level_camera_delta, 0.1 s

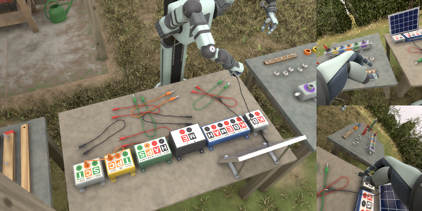R 401 955 893, 7 99 16, 100 -8 5, 1, tips 12 29 105, 15 49 106, 5 37 53, -9 36 47. L 682 987 1289, -42 84 -35, -64 0 77, 14, tips 13 -20 104, 13 -58 105, 6 -37 62, -9 -34 55. Base. Camera 1238, 0 81 58, 100 0 0

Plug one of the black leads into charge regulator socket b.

R502526480482495498499t503513496i501487495r500499500 L500500500500500500499t500500500i500500500m499500500r500500500 B500500500
